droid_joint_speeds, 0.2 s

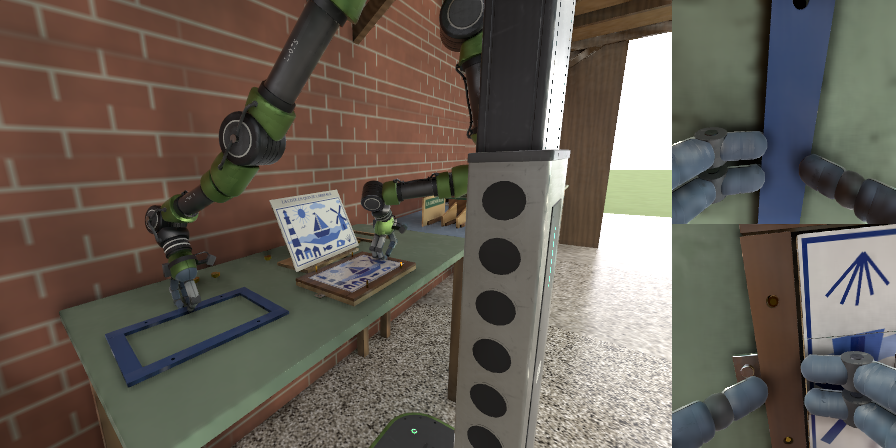R joints -22 -20 101 -37 -97 -68, 307 -200 21, 0 1 -100, 0 100 1, 20, tips 0 -18 129, 12 19 131, -12 19 130. L joints 18 33 32 -14 -103 -20, 515 385 2, 0 0 -100, -100 7 0, 19, tips 0 18 126, 12 -19 130, -12 -19 130. Torso joints 757. Base. Camera -235 656 358, 65 -73 -21, -75 -66 -3

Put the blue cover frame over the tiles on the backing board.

[0.02, -0.04, 0.19, -0.02, -0.11, -0.10, 0.82, 0.000, 0.000, 0.000, 0.000, 0.000, 0.000, 0.000, 0.000, 0.000, 0.00, 0.00, 0.01, 0.00, 0.00, 0.00, 0.97, 0.000, 0.000, 0.000, 0.000, 0.000, 0.000, 0.000, 0.000, 0.000, 0.000, 0.000, 0.000, 0.00]
